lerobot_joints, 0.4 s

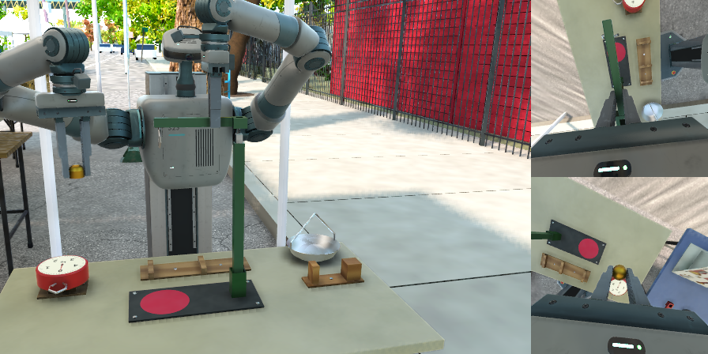R joints 120 52 -94 95 -70 107 -143, 574 -352 378, 0 0 -100, 15 -99 0, 31. L joints 127 9 -91 78 -55 101 -24, 539 -37 469, 0 0 -100, -99 12 0, 15. Torso joints 571. Base. Camera 1658 -341 641, -90 35 -26, 36 93 2
{"right_j1.pos": 119.7, "right_j2.pos": 51.8, "right_j3.pos": -94.1, "right_j4.pos": 94.8, "right_j5.pos": -69.8, "right_j6.pos": 107.1, "right_j7.pos": -143.4, "right_grip.pos": 24, "left_j1.pos": 127.2, "left_j2.pos": 8.5, "left_j3.pos": -91.0, "left_j4.pos": 78.1, "left_j5.pos": -54.5, "left_j6.pos": 101.0, "left_j7.pos": -24.0, "left_grip.pos": 12, "t1.pos": 571.1, "forward.pos": 0.0, "left.pos": 0.0, "turn_left.pos": 0.0}

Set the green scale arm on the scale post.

{"right_j1.pos": 119.8, "right_j2.pos": 51.8, "right_j3.pos": -94.1, "right_j4.pos": 94.8, "right_j5.pos": -69.7, "right_j6.pos": 107.1, "right_j7.pos": -143.4, "right_grip.pos": 0, "left_j1.pos": 125.8, "left_j2.pos": 9.2, "left_j3.pos": -91.4, "left_j4.pos": 81.0, "left_j5.pos": -55.4, "left_j6.pos": 99.0, "left_j7.pos": -22.6, "left_grip.pos": 0, "t1.pos": 571.3, "forward.pos": 0.0, "left.pos": -0.1, "turn_left.pos": 0.0}
